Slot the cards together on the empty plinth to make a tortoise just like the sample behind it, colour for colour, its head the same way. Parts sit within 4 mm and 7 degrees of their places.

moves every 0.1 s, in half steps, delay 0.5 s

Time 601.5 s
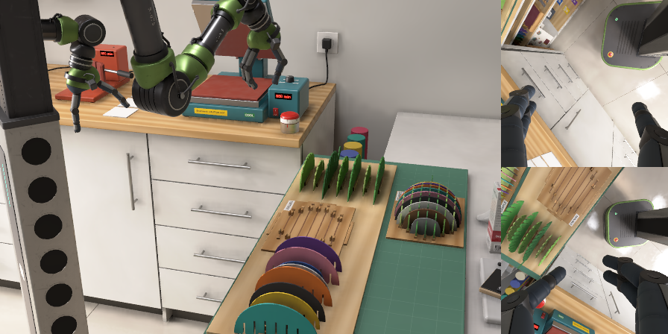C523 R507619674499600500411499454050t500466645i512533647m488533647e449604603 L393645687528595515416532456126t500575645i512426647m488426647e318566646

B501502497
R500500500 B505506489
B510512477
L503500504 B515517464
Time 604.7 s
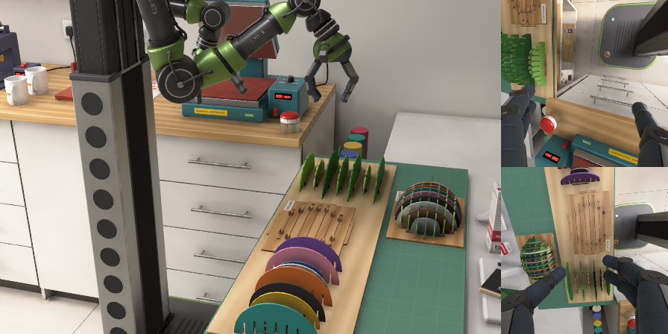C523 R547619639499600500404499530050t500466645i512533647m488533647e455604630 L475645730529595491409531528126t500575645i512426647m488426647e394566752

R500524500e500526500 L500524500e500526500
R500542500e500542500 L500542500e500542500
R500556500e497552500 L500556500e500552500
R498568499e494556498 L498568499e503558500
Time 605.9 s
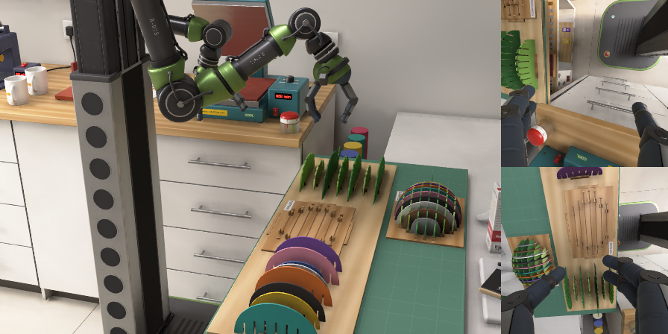C523 R547635639499600500404499530050t500466645i512533647m488533647e455618630 L475661730529595491409531528126t500575645i512426647m488426647e394581752

R498556499e500558500 L498556499e500558500
R498556499e500558500 L498558499e500558500
R500550500e503558500 L500552500e500556500
R500538500e506552502 L500540500e497550500
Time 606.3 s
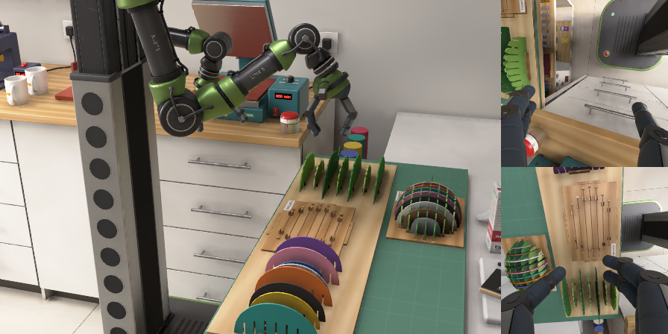C523 R547644639499600500404499530050t500466645i512533647m488533647e455627630 L475670730529595491409531528126t500575645i512426647m488426647e394590752

R500522500
hold
hold
hold
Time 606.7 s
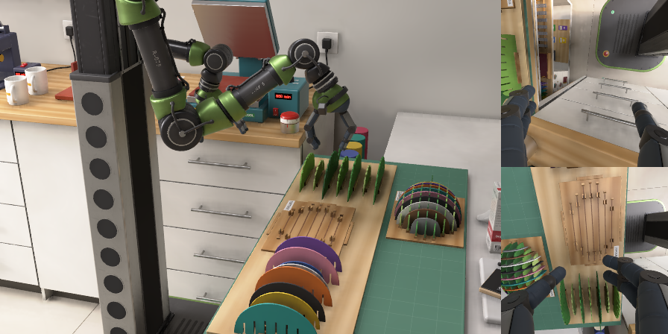C523 R547652639499600500404499530050t500466645i512533647m488533647e455636630 L475679730529595491409531528126t500575645i512426647m488426647e394599752

R502512524t500504500i500496500m500496500
R506522552t500512500i500488500m500488500
R511534588t500512500i500488500m500488500
R515542612t500512500i500488500m500488500
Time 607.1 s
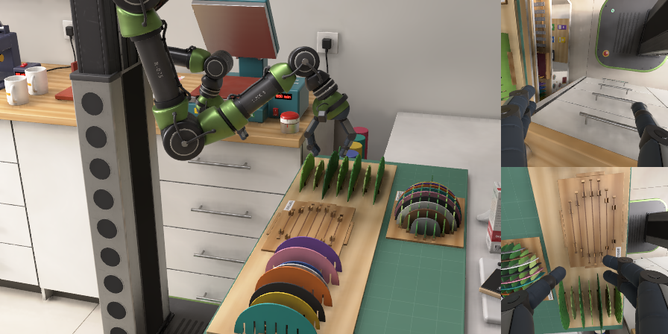C523 R547655639500600500404500530050t500466645i512533647m488533647e456640630 L475681730529595491409531528126t500575645i512426647m488426647e394603752

R518548629t500503499i500498499m500498499
R520550636t500511496i500491497m500491497
R519552637t500505500i500495500m500495500
R519552637t500508498i500493499m500493499
R519552637t500498502i500501501m500501501
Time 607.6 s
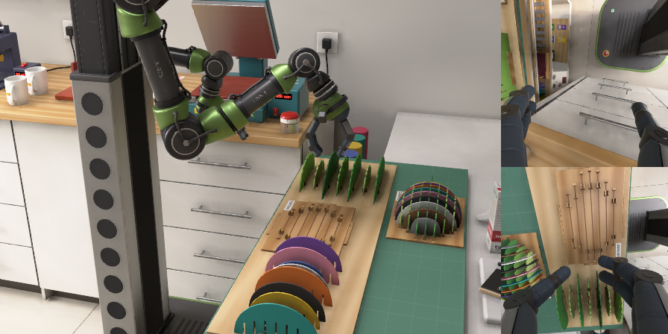C523 R548658647499600500404499530030t500476646i512523647m488523647e457639633 L475681730529595491409531528126t500575645i512426647m488426647e394603752

R519552637501500498500t500503499i500497499m500497499
R519550637t500511496i500491497m500491497
R518550632t500501500i500499500m500499500
R514542614t500507497i500494498m500494498
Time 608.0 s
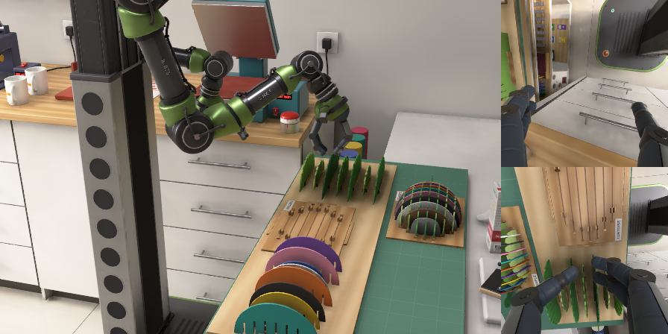C523 R551666668499600500404499530014t500485644i512516646m488516646e462637640 L475681730529595491409531528126t500575645i512426647m488426647e394603752

R511532588t500492503i500505502m500505502
R506518555t500494503i500504502m500504502
R502508527
hold
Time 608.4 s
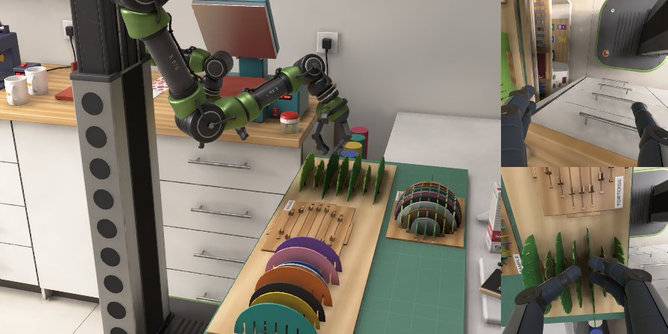C523 R555675690499600499405500530002t500491642i512510644m488510644e468633650 L475682730529595491409531528126t500575645i512426647m488426647e394603752

hold
hold
hold
hold
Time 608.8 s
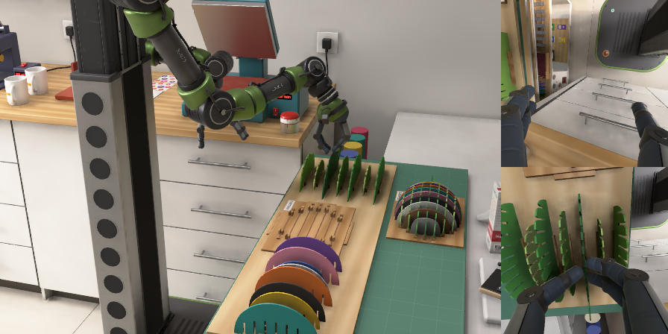C523 R556680704499600499405500530010t500486645i512513646m488513646e472629656 L475682730529595491409531528126t500575645i512426647m488426647e394603752

hold
R498498496
hold
hold
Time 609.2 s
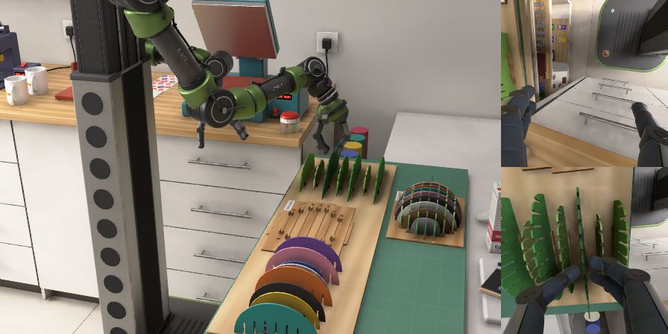C523 R556680705500600500404500530013t500485646i512514646m488514646e472629656 L475682730529595491409531528126t500575645i512426647m488426647e394603752

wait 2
R498514499
R498526499
R498536499
R498534499
R498524499
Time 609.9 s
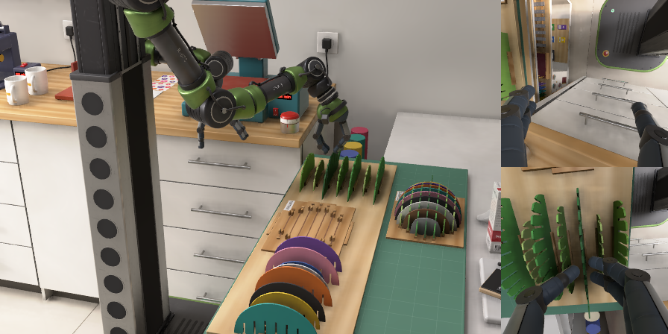C523 R556680704500600500405500530013t500485646i512514646m488514646e472629656 L475682730529595491409531528126t500575645i512426647m488426647e394603752

hold
hold
hold
hold
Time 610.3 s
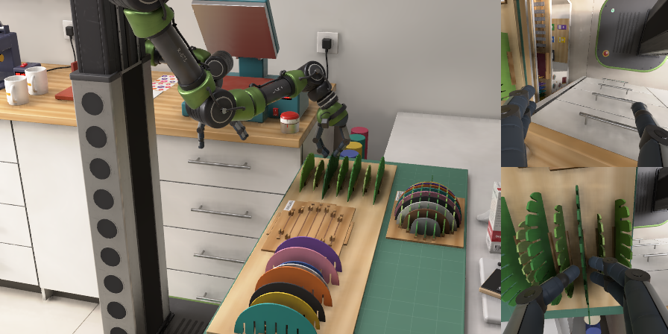C523 R556684704500600500405500530013t500485646i512514646m488514646e472630656 L475682730529595491409531528126t500575645i512426647m488426647e394603752

R501498498t500504500i500496500m500496500
Rt500505500i500495500
Rt500505500m500495500
Rt500505500i500495500m500495500
R500500497t500505500i500495500m500495500
